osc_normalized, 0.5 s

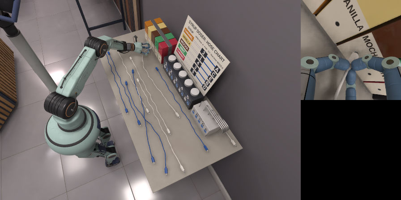R 674 436 50, 91 -1 -42, 20 -87 44, 7, tips 0 -11 131, 9 5 131, -11 6 131. Base. Camera 246 -564 1086, 20 45 -87, 91 -41 -1

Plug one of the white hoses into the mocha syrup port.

[0.103, -0.011, 0.014, 0.000, 0.000, 0.000, 1.00, 0.000, 0.002, -0.007, 0.000, 0.003, -0.001, 0.000, 0.000, 0.000, -0.002, 0.000, 0.001]
